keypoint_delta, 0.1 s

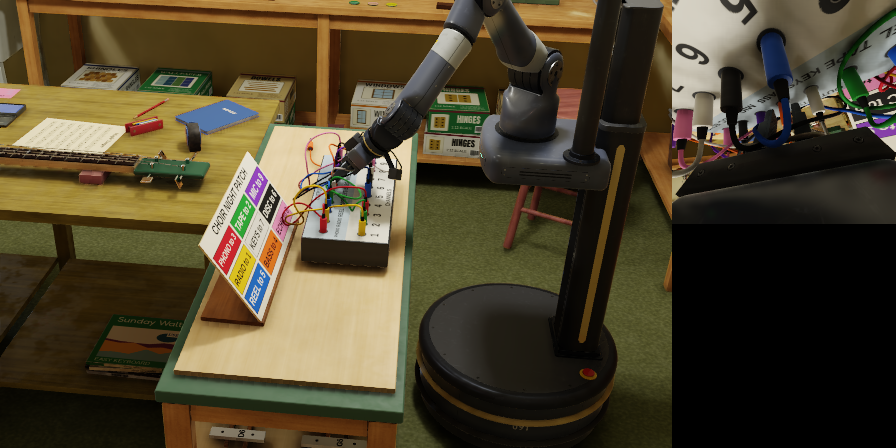R 26 898 1798, -60 75 28, -43 0 -90, 23. Base. Camera 998, 1 49 87, 100 -2 0

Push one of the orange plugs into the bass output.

R502498499502499505498499496 B500500500
